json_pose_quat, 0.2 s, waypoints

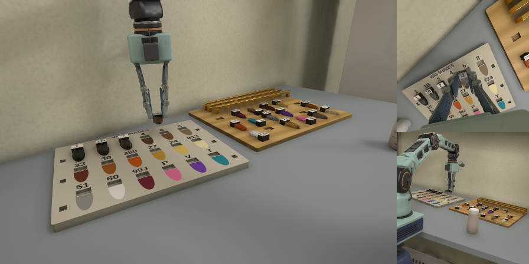R 700 119 81, 1 -1 -100, -43 -90 0, 23. Base. Camera 156 405 275, 73 -56 -40, -62 -78 -4
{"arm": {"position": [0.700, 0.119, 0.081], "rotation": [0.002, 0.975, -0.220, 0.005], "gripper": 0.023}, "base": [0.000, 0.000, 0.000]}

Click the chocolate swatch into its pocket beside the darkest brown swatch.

{"arm": {"position": [0.699, 0.153, 0.071], "rotation": [0.001, 0.992, -0.126, 0.006], "gripper": 0.000}}
